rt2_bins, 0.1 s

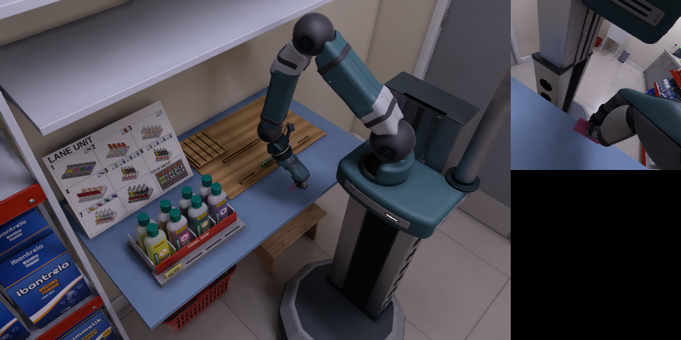R 120 -245 960, -22 -14 -96, 0 99 -15, 0, tips 16 40 123, 21 52 126, 7 53 124. Base. Camera 885 348 2022, -48 -50 -72, -73 69 1

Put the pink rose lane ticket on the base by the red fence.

0 128 128 128 128 128 128 255 128 128 128 128 128 128 128 128 128 130 128 128
